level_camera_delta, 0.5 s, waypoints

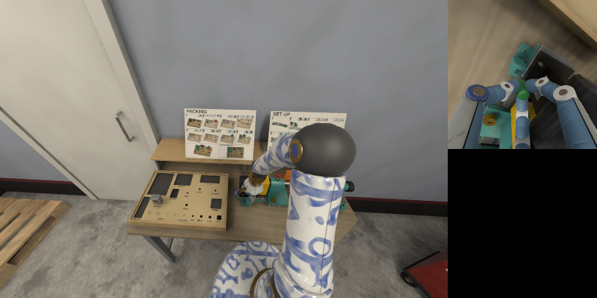R 138 690 417, 0 99 17, 6 -17 98, 11, tips 0 -13 146, 11 7 146, -13 7 146. Base. Head 4 42. Camera 811, 0 67 74, 100 0 0

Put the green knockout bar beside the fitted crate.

R500491500500500500512t500525483i468482472m533481472 B500500500
